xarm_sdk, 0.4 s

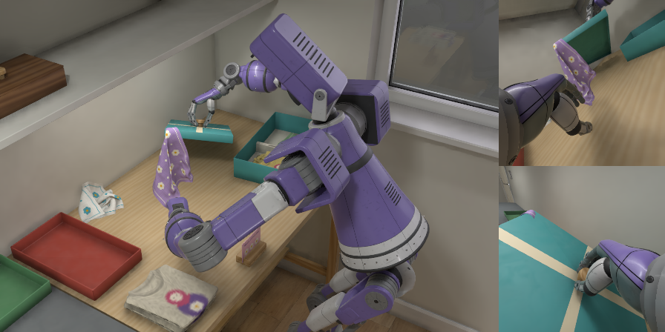R 664 -238 176, -12 44 -89, 87 48 12, 17, tips 15 33 123, 22 63 124, 3 68 124, -12 62 122. L 499 142 57, 32 -34 -89, -61 64 -47, 44, tips 15 -17 124, 21 -76 126, 4 -76 125, -12 -77 121. Base. Camera -444 1368 1281, 41 -73 -55, -87 -49 0
right.set_servo_cartesian([664.5, -238.0, 176.3, 172.6, -25.9, 122.2])
right.set_gripper_position(152)
right.move_thumb(14.7, 33.1, 123.5)
right.move_index(21.7, 62.6, 124.2)
right.move_middle(3.4, 67.8, 124.4)
right.move_ring(-12.4, 62.1, 121.8)
left.set_servo_cartesian([499.2, 141.7, 57.3, -152.3, -0.2, -136.6])
left.set_gripper_position(386)
left.move_thumb(14.7, -17.4, 124.1)
left.move_index(20.7, -75.8, 125.5)
left.move_middle(3.5, -76.3, 125.4)
left.move_ring(-12.2, -76.8, 121.3)
base.move(0.0, 0.0, 0.0)

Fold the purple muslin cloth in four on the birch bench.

right.set_servo_cartesian([664.3, -237.8, 177.7, 172.5, -25.9, 122.2])
right.set_gripper_position(19)
right.move_thumb(18.7, 58.1, 113.5)
right.move_index(19.9, 45.3, 117.9)
right.move_middle(4.7, 58.7, 121.7)
right.move_ring(-12.4, 62.0, 121.8)
left.set_servo_cartesian([535.9, 99.6, 57.0, -163.7, -0.1, -134.7])
left.set_gripper_position(392)
left.move_thumb(14.8, -17.0, 124.1)
left.move_index(20.5, -76.0, 125.5)
left.move_middle(3.6, -76.5, 125.4)
left.move_ring(-12.2, -77.1, 121.2)
base.move(-0.1, 0.0, 0.0)
